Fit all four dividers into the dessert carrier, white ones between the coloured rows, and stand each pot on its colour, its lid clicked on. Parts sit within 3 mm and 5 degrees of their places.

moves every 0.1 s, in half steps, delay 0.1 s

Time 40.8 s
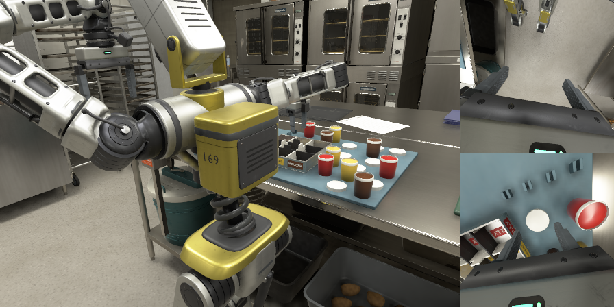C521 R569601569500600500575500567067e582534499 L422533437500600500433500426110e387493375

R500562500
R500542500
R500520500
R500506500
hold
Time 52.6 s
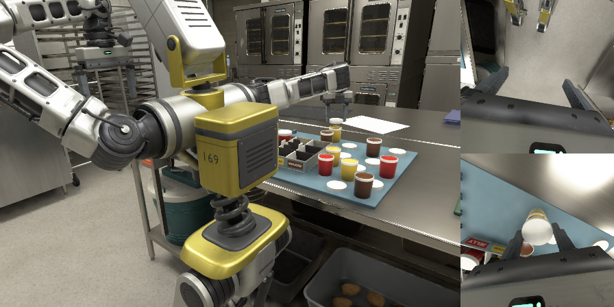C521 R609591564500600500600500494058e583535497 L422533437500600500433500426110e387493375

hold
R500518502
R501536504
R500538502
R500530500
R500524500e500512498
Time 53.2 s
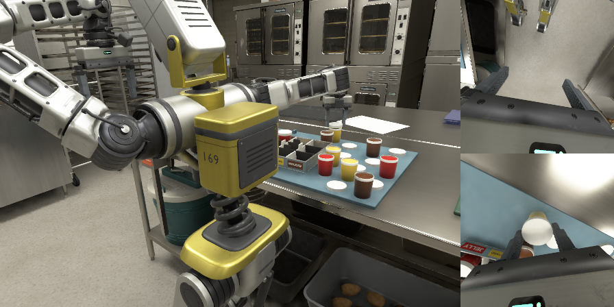C521 R609597565500600500600500494058e582537498 L422533437500600500433500426110e387493375

R500522500e500512500
R500520502e500512500
Re500508500
hold
hold
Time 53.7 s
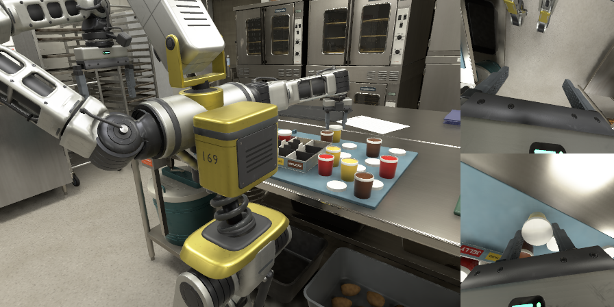C521 R609599564500600501600500493058e583539498 L421533437500600500433501426110e387492375

R500496500
R500470500
R495432497
R484406488
R460414475
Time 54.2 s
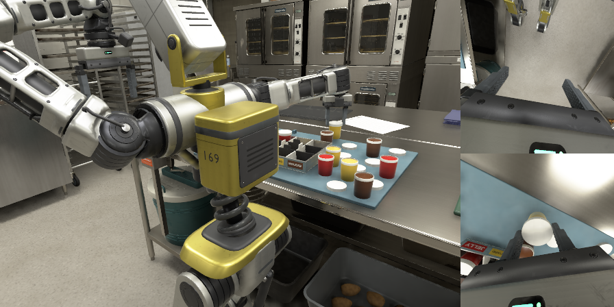C521 R608592564500600500600500494058e583536497 L422533437500600500433500426110e387492375

R439436464
R423460454e518484437
R414478447e517498435
R410490444
R410498446
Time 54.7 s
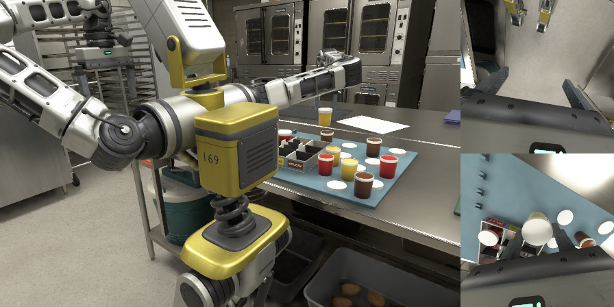C521 R591576554501600500600499494058e587530482 L421533437500600500433500426110e387493375

R410504446
R412506447
R432512457e504506473
R454516472e504512485
R476512487
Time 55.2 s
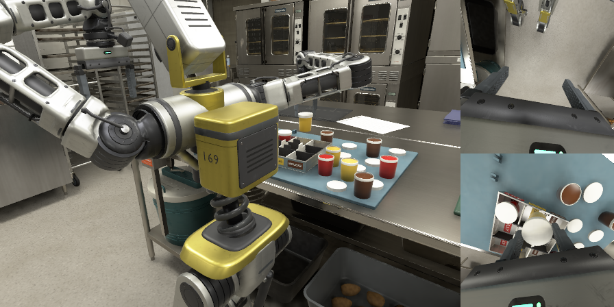C521 R568577540501600500600499494058e589529471 L421533437500600500433500426110e387493375

hold
hold
hold
R498522500
R498548498
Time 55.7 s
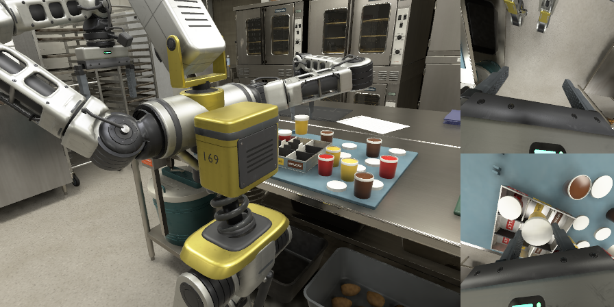C521 R565579539500600500600500494058e589529471 L422533437500600500433500426110e387493375

R500566498
R500572500
R500558500e502514502
R500536500e502516502
R500516500e500506502
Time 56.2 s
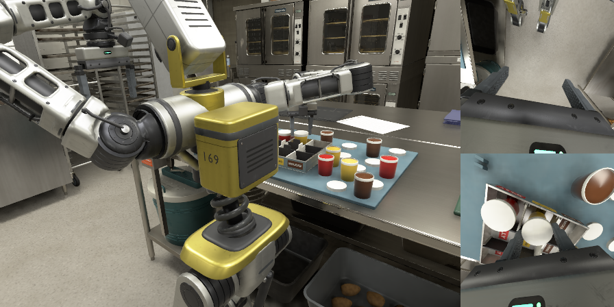C521 R565596538500600500600500494058e589532471 L422533437500600500433500426110e387493375

R500506500500500500510
R500504500500500500509
R500498500
R500478498
R502456500
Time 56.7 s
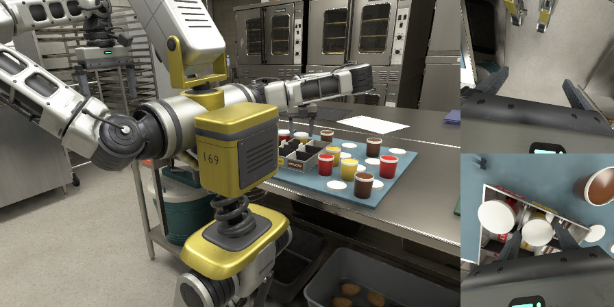C521 R565597539500600500600500494067e589533471 L422533437500600500433500426110e387493375

R511434507
R522418513500498500500e498488502
R540422525e498490512
R557438535e495490525
R572464543500498500500
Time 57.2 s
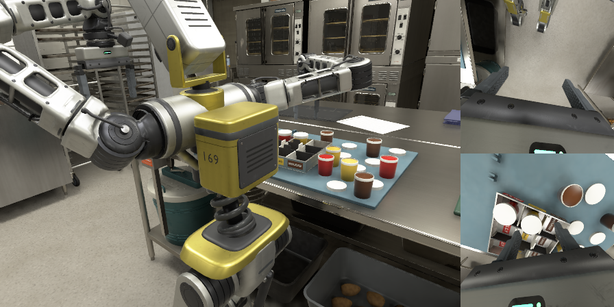C521 R572578542500600500600500495067e589530472 L421533437500600500433500426110e387493375

R581484550
R586494551
R581500548500498498500
R566502538
R546502526
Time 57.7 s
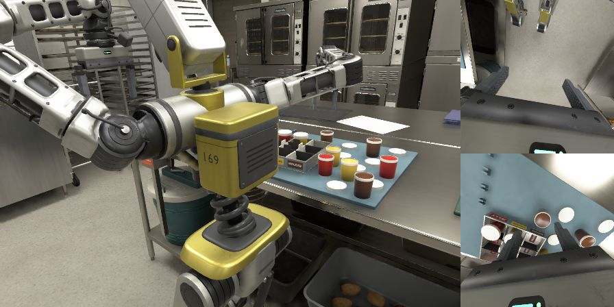C521 R594574555499600500600501496067e587528483 L422533437500600500433500426110e387493375

R524500515
hold
hold
hold
hold
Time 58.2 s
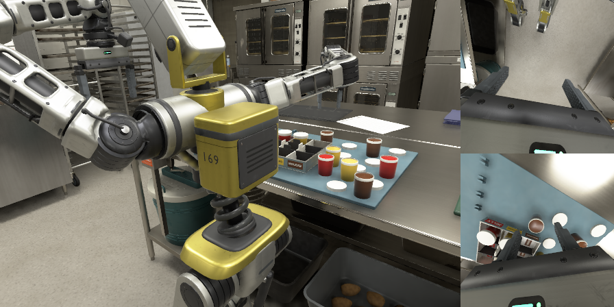C521 R598574558500600500600500497067e585528487 L421533437500600500433500426110e387493375

B491500500
B476500500
B461500500
B454500501
B457500501
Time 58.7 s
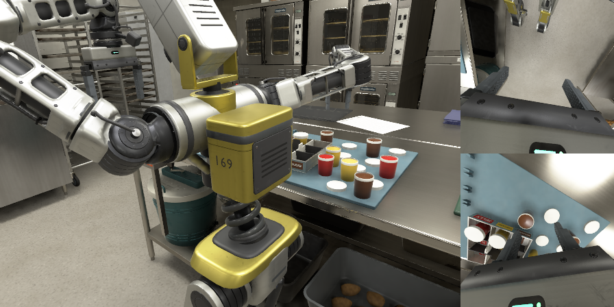C521 R607574549500600500600500496067e592528481 L431533429500600500433500426110e394493369

B467500500
B483500500
hold
hold
hold
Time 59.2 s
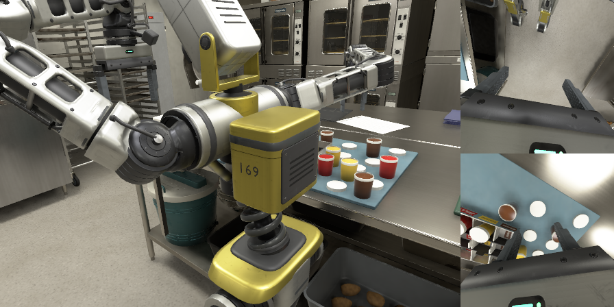C521 R616574542500600500600500497067e603528471 L439533421500600500433500426110e405493359

hold
hold
hold
R500520502
R504544501
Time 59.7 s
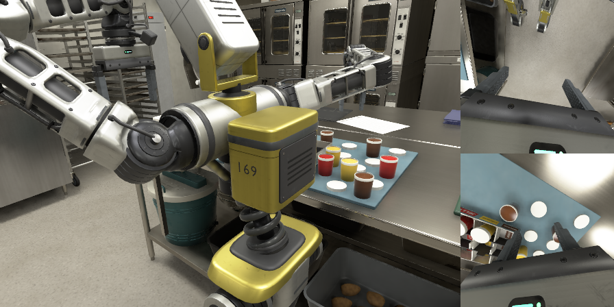C521 R616574542500600500600500497067e603528472 L439533421500600500433500426110e405493359

R506566503
R508580503
R506588503
R504588501e503532506
R504586499e503534504
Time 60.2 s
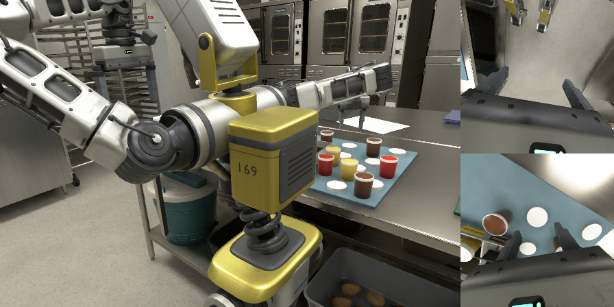C521 R617595543500600500600500497067e604533472 L439533421500600500433500426110e405493359

R502582500
R500564500
R500542500
R500520500
R500506500
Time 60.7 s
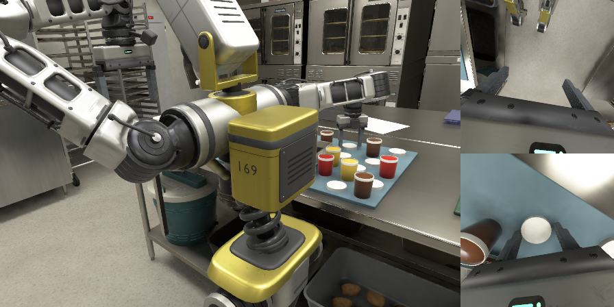C521 R618613543500600500600500497067e604540474 L439533421500600500433500426110e405492359

hold
R500500500500500500460
R500500500500500500460
R500500500500500500460
R500500500500500500490
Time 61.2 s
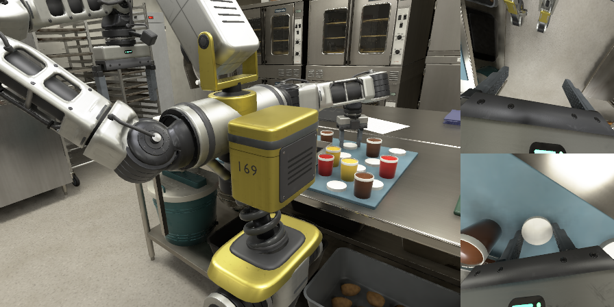C521 R618613543500600500600500497058e604540474 L439533421500600500433500426110e405492359

R500496500500500500490
R500478500500500500490
R498456500500498500500
R494432501500494500500
R486416502500492500500e501476494
R469418508500492500500e498480500
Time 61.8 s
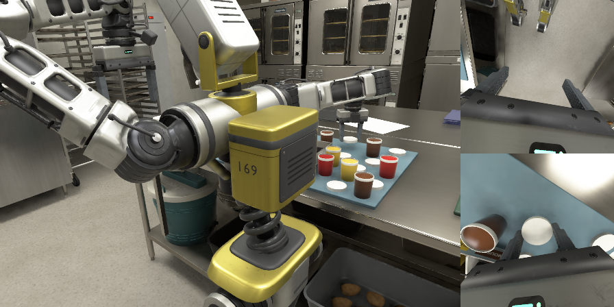C521 R617604543500600500600500499058e604537473 L439533421500600500433500426110e405492359

R448430515498490500500e495484507
R426458520498490500500e494492513
R418488523500492500500
R432508519500494500500
R453512512500494502500
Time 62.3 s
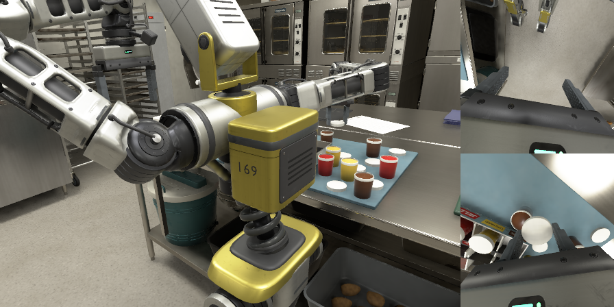C521 R602589547501600500600499507058e603533475 L439533421500600500433500426110e405493359

R476510505
hold
hold
hold
R500518500
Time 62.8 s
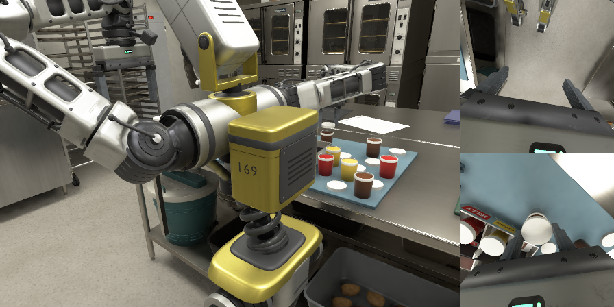C521 R595591549500600500600500510058e602533477 L439533421500600500433500426110e405493359

R498536502
R498536502
R500530500
R500526498
R500522500
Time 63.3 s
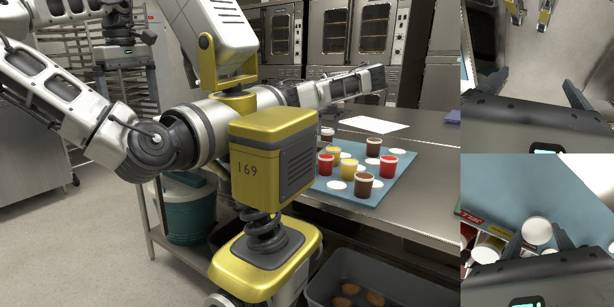C521 R595598549500600500600500510058e602534478 L439533421500600500433500426110e405493359

R500520500
hold
hold
R500496500
R498470498e501500496
R495430493e503492492
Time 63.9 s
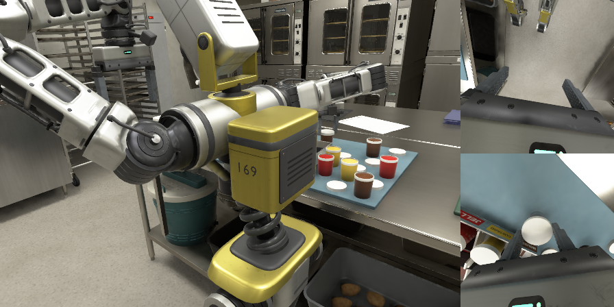C521 R595598549500600500600500510058e602534478 L439533421500600500433500426110e405493359

R490404483e504484485
R477410463e508480471
R462432443e512482456
R452462426e515488446
R449488420e514496442
